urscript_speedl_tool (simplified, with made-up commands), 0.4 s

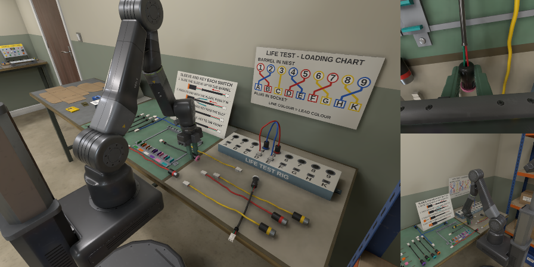R -44 567 774, 11 99 -11, 69 1 73, 22. Base. Camera 605, -1 51 86, 100 2 0

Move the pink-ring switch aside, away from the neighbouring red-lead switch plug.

speedl(in_tool([0.006, 0.000, 0.043, 0.00, -0.21, -0.01]), a=5)
rq_move(255)
set_base([0.000, 0.000, 0.000])
